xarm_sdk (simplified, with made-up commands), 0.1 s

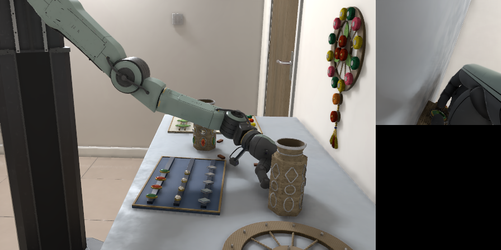R 717 426 28, 74 -56 -36, 59 81 -5, 4, tips 22 39 129, 24 74 131, 8 52 89, -13 48 80. Camera 1261 -188 431, -82 50 -29, 52 85 1
arm.set_servo_cartesian([717.3, 426.2, 28.0, -172.8, 68.9, 150.6])
arm.set_gripper_position(33)
arm.move_thumb(21.9, 39.3, 128.9)
arm.move_index(23.8, 73.8, 130.6)
arm.move_middle(8.1, 52.0, 89.4)
arm.move_ring(-13.5, 48.0, 79.6)

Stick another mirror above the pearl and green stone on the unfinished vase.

arm.set_servo_cartesian([702.6, 425.1, 29.1, -176.8, 66.5, 144.9])
arm.set_gripper_position(48)
arm.move_thumb(22.0, 37.7, 128.8)
arm.move_index(23.0, 74.5, 130.6)
arm.move_middle(8.1, 52.1, 89.6)
arm.move_ring(-13.5, 48.0, 79.1)
